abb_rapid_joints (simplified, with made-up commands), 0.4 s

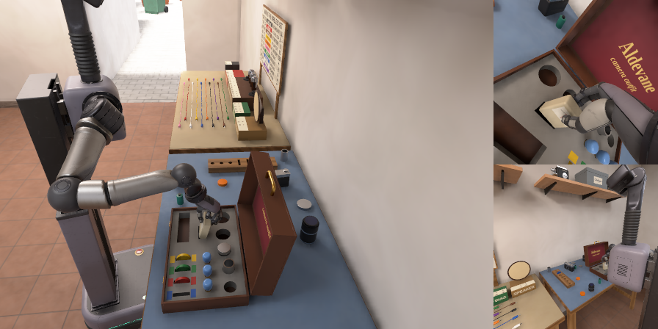R joints 123 122 55 119 66 69 -163, 323 -426 95, -20 6 -98, 95 -23 -21, 19, tips 13 24 104, 20 55 105, 6 56 105, -9 36 46. Torso joints 833. Base. Camera 153 -1141 803, 32 77 -56, 93 -36 4
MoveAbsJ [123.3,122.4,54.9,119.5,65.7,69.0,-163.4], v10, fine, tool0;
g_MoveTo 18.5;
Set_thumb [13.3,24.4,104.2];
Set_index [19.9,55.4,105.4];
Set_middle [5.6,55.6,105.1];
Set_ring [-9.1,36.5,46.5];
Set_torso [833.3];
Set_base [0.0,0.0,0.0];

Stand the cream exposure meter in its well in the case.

MoveAbsJ [119.9,131.4,51.7,129.2,49.0,59.5,-159.2], v100, fine, tool0;
g_MoveTo 3.8;
Set_thumb [15.8,45.3,96.5];
Set_index [18.2,43.4,101.5];
Set_middle [4.6,46.0,101.4];
Set_ring [-9.2,36.5,46.3];
Set_base [0.1,-0.1,0.0];
